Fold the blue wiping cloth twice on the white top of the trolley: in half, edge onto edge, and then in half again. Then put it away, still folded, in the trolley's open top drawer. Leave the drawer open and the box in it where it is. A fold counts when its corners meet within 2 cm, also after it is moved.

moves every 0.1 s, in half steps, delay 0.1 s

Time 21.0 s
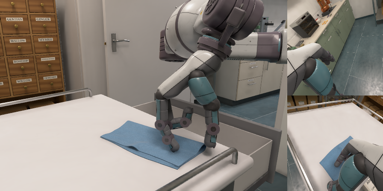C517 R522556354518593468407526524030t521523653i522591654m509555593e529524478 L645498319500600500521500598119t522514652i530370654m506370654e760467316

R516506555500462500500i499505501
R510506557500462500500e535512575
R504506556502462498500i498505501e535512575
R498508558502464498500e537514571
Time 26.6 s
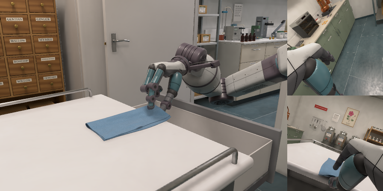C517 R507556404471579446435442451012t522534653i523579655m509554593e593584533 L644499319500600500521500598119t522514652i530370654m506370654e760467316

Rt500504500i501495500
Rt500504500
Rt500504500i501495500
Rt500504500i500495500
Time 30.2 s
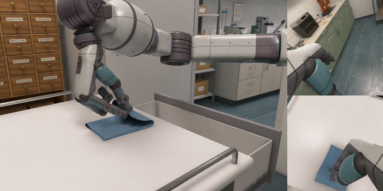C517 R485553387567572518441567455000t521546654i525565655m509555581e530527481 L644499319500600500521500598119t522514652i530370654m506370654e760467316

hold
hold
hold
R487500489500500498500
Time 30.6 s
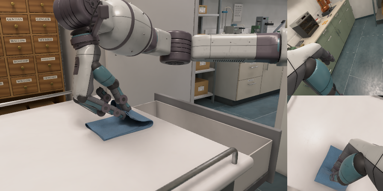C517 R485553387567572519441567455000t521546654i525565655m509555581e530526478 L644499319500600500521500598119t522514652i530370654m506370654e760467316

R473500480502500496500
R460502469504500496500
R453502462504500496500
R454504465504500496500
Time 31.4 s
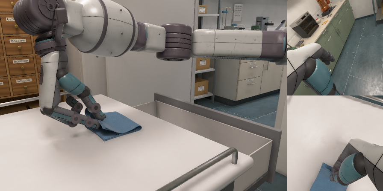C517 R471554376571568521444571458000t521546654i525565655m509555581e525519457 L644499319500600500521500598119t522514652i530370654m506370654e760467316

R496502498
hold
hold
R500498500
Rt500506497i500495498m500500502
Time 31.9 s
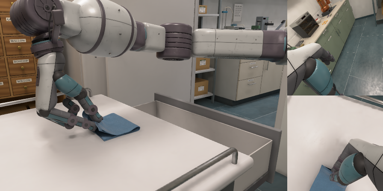C517 R470555375570568521444571457000t521546654i525565655m509555581e525519455 L644499319500600500521500598119t522514652i530370654m506370654e760467316

R500496500t500500498i499503499m500500507
R500494500t500496499i498510500m500499511
R496492496t500495500i498512500
R489492491t500501500i499504500m500500505
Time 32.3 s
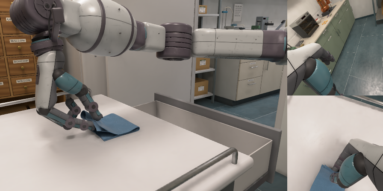C517 R469554375570568521444571457000t521544653i524571655m509554590e525519455 L644499319500600500521500598119t522514652i530370654m506370654e760467316

R481488485t500499500i500501500
R477482482t500499500i500501500
R481472485t500494500i499505500
R490464493500500502500t500492500i499508500
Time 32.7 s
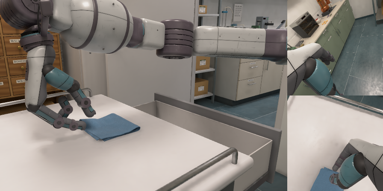C517 R465550372570568520444571458003t521542653i524575655m509554593e525516448 L644499319500600500521500598119t522514652i530370654m506370654e760467316

R508468505497498512500t500490500i499510500
R525476518494494522500t500489500i499510500
R538486531492492529500t501489500i499510500
R548492534490492531500t501491500i499508500
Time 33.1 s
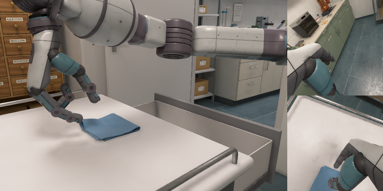C517 R468545374561576520437563454021t521530653i523587655m509554593e525517453 L644499319500600500521500598119t522514652i530370654m506370654e760467316

R552496536490492531500t500495500
R552498534490492531500e523538602
R552500534490492531500e527530596
R552500536490492529500
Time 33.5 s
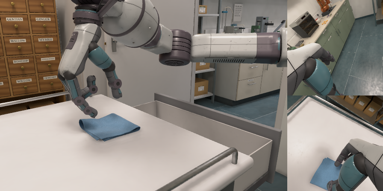C517 R478545381538591517427541446030t521523653i522593655m509554593e529526476 L644499319500600500521500598119t522514652i530370654m506370654e760466316

R552500536490492529500
R548504532490492529500
R534514523493494520500
R519522513497496508500
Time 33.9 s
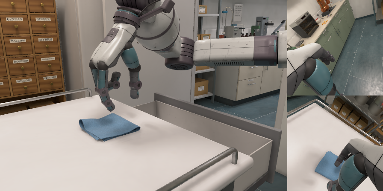C517 R487546388515598512423519439031t521523653i522593655m509554593e536533495 L644499319500600500521500598119t522514652i530370654m506370654e760467316

R506518504500498502500
hold
hold
hold
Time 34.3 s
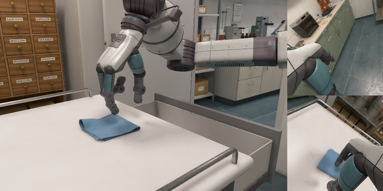C517 R488549389513599511424517438031t521523653i522593655m509554593e539536499 L644499319500600500521500598119t522514652i530370654m506370654e760467316

R500516498
R498534496
R498538498
R502532502
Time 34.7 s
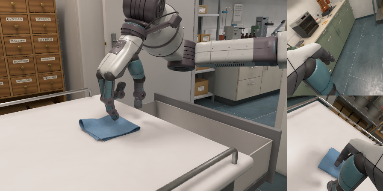C517 R488553389513598511424517438031t521523653i522593655m509554593e539536500 L644499319500600500521500598119t522514652i530370654m506370654e760467316

R515520513
R530512524e520506534
R547508538
R560508551500500500500
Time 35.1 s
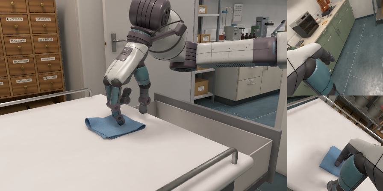C517 R493556392512599511424516438030t521523653i522593655m509554593e542538504 L645499319500600500521500598119t522514652i530370654m506370654e760467316

R564508555498502500500
R564508553498500500500
R553508542500500500500
R538506531i500500499
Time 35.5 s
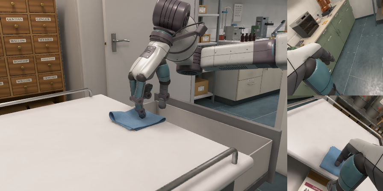C517 R506557403510599508423513437031t521523653i522593655m509554593e551544516 L645499319500600500521500598119t522514652i530370654m506370654e760467316

R519506517
hold
hold
hold
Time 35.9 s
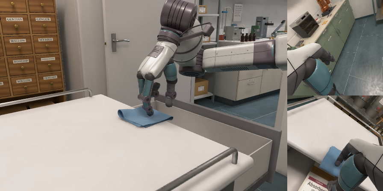C517 R510557406510599508423513438031t521523653i522593654m509554593e555546520 L644499319500600500521500598119t522514652i530370654m506370654e760467316

R504490504498500504500i500500501e507496511
R508480507493500510500e515504515
R508484507487500517500
R506498502480500525500
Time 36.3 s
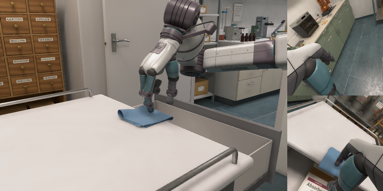C517 R510554406505600504422507437031t521523653i522594655m509554593e556546522 L644498319500600500521500598119t522514652i530370654m506370654e760467316

R506510504478502528500
R504512502476502528500
R504512500476500528500
R504514500476500528500
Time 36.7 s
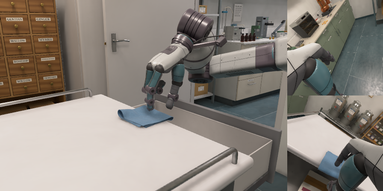C517 R510556406484598488423480439031t521523653i522593655m509554593e567556529 L644499319500600500521500598119t522514652i530370654m506370654e760466316

R504514500476500528500e570562527
R502514500478500528500
R502514500478500530500
R500516498478500528500
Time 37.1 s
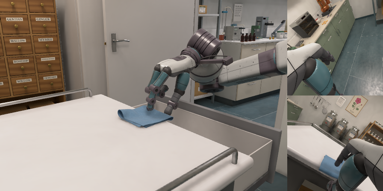C517 R510558406464589472430454445031t521523653i522593655m509554593e581569535 L644499319500600500521500598119t522514652i530370654m506370654e760467316

R491514491485500519500
R481510483491500509500
R477500482
R481486487500500498500
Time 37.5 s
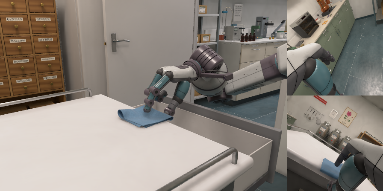C517 R507560403453580464437441450031t521523653i522593655m509554593e590582533 L644499319500600500521500598119t522514652i530370654m506370654e760467316

R490472493502500496500
R498468498t500502500i500498500
R502480500
R502494502t500505499i500495499m500500497
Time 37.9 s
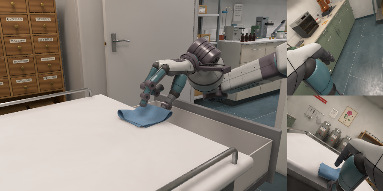C517 R505555402454581464436442450030t521524653i522592655m509554593e584579531 L644499319500600500521500598119t522514652i530370654m506370654e760467316

R504502502t500503500i500497500m499500500
R506504504t500504500i501496500m500500501
R506504504t500503500i501496500
R504504502t500504500i501495500
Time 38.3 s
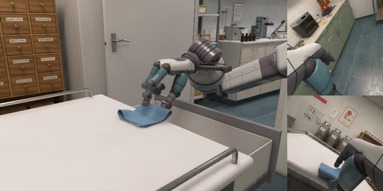C517 R506555402454581464436442450023t522528653i522588655m509554593e585579531 L644499319500600500521500598119t522514652i530370654m506370654e760467316

R504504502t500504500i500496500
R504504504i500496500
R504504504t500504500i500496500
R504504502i500496500
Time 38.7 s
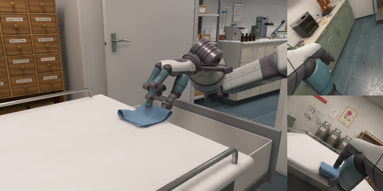C517 R507556403454581464436442450016t522532653i523583655m509554593e587580532 L644499319500600500521500598119t522514652i530370654m506370654e760467316

R504502502t499504500i500496500
Rt500501500i500501500
R500500500t500503499i500497499m500500499
Rt500501500i500499500m499500500
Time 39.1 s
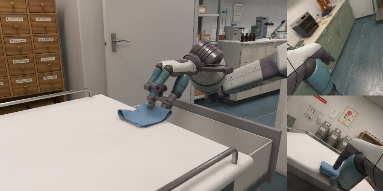C517 R508556403454581464436442450011t521535653i523580655m509554593e588580532 L644499319500600500521500598119t522514652i530370654m506370654e760467316

Rt500504500i500497500
Ri500498501
Rt500504500i501497500
Rt500504500i501496500
Ri501495500m501500500
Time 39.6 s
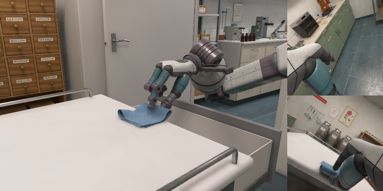C517 R508556403454581464436442450005t522540653i524576655m508554593e587580532 L644499319500600500521500598119t522514652i530370654m506370654e760467316

Rt500504500i500496500
Rt500504500i500495500
Ri500495500
Rt499504500i500495500
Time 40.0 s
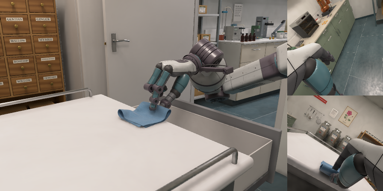C517 R508556403454581464436442450000t522544653i524571655m509554593e587580532 L644499319500600500521500598119t522514652i530370654m506370654e760467316

Rt500504500i501495500
Rt500505500i501494499
Rt500506500i501493499
Rt500503499i500497499
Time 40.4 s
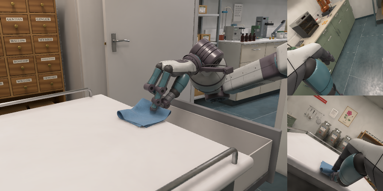C517 R508556403454581464436442450000t521546654i525567656m509554593e587580532 L644499319500600500521500598119t522514652i530370654m506370654e760467316

Rt501508498i501492498m500500499
Rt501511497i502489497m500499496
R502498502
R507488509m500500496
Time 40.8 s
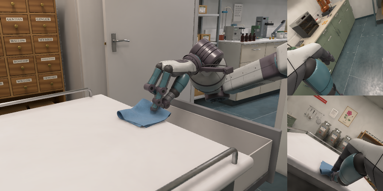C517 R508556403454581464436442450000t521546654i525566656m509554591e587580532 L644499319500600500521500598119t522514652i530370654m506370654e760467316

R511478515502498498500m500500496
R510478523509490493500m500500496
R508486531515480489500m500500496
R504492534517474487500m500500496
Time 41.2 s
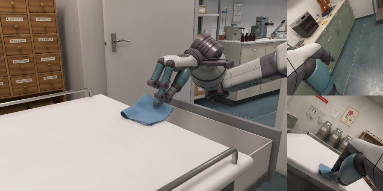C517 R510553406457584465436445446000t521545655i525565655m509554586e588575536 L644499319500600500521500598119t522514652i530370654m506370654e760467316

R501494536517474485500m500501497
R501494536517474485500m500501498
R501496536517472485500
R501496536517472485500m500501499
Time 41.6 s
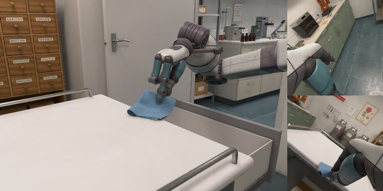C517 R511552414473591470443459428000t521545655i525565655m509555582e589560543 L644499319500600500521500598119t522514652i530370654m506370654e760467316

R502496534517474485500
R502496530517476487500
R502498526515480489500
R501498516509488493500e492482501
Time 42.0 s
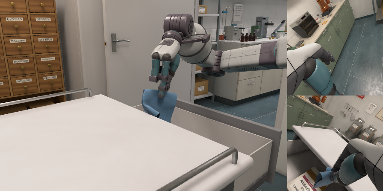C517 R512551422487597478456474414000t521545655i525565655m509556581e586551545 L644499319500600500521500598119t522514652i530370654m506370654e760467316

R500500506e498490502
hold
hold
hold
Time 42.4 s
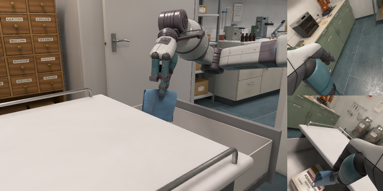C517 R513551424491598480460478411000t521545655i525565655m509556581e585548545 L644498319500600500521500598119t522514652i530370654m506370654e760466316

hold
hold
hold
hold
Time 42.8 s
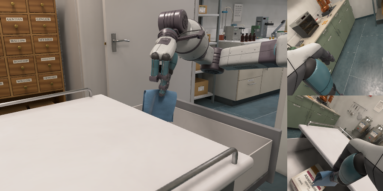C517 R513551424491598480460479411000t521545655i525565655m509556581e585548545 L644499319500600500521500598119t522514652i530370654m506370654e760466316

hold
hold
hold
hold
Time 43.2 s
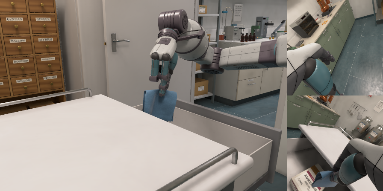C517 R513551424491598480460479411000t521545655i525565655m509556581e585548545 L644499319500600500521500598119t522514652i530370654m506370654e760466316

hold
hold
hold
hold
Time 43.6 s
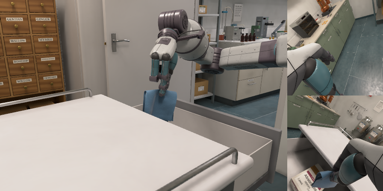C517 R513551424491598480460479411000t521545655i525565655m509556581e585548545 L644499319500600500521500598119t522514652i530370654m506370654e760466316

hold
hold
hold
hold
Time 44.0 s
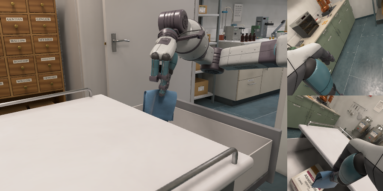C517 R513551424491598480460479411000t521545655i525565655m509556581e585548545 L644499319500600500521500598119t522514652i530370654m506370654e760466316

hold
hold
hold
hold
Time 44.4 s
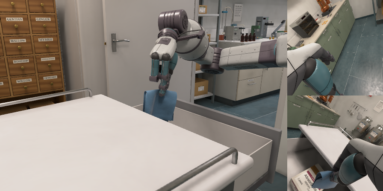C517 R513551424491598480460479411000t521545655i525565655m509556581e585548545 L644499319500600500521500598119t522514652i530370654m506370654e760466316

hold
hold
hold
hold
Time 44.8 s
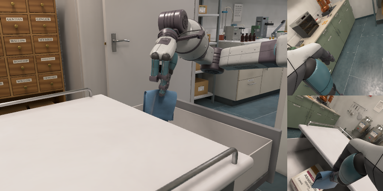C517 R513551424491598480460479411000t521545655i525565655m509556581e585548545 L644499319500600500521500598119t522514652i530370654m506370654e760466316

R499504514508488501500
R498510528514478501500
R497514536518474499500
R495514538522472500500
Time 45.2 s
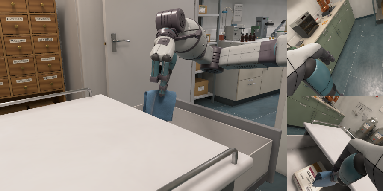C517 R513552427492599485468483407000t521545655i525565655m509556581e585547545 L644499319500600500521500598119t522514652i530370654m506370654e760466316

R495514538522470500500
R495514540522470500500
R497514540522472500500
R497514538522472500500
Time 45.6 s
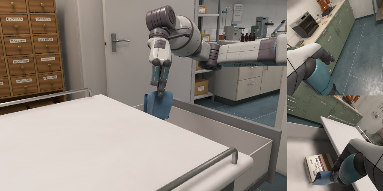C517 R512555437493600499489498401000t521545655i525565655m509556581e582543544 L644499319500600500521500598119t522514652i530370654m506370654e760466316

R497514538522470500500
R495516540522470500500
R497516540522472502500
R497516538522472502500
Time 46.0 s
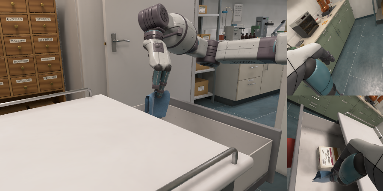C517 R511559446492599512511513402000t521545655i525565655m509556581e579538543 L644499319500600500521500598119t522514652i530370654m506370654e760466316

R499514538522470500500
R497516536524470500500
R496520534522472500500
R496526530522472502500e490472495
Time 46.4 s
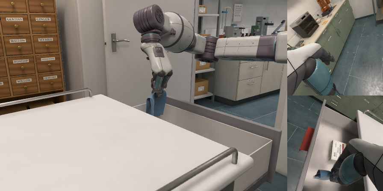C517 R510562455486596526532529410000t521545655i525565655m509556581e577533543 L644499319500600500521500598119t522514652i530370654m506370654e760466316

R494540530520472505500e498476500
R494554528518474507500
R495566520517476509500
R500572506515478509500
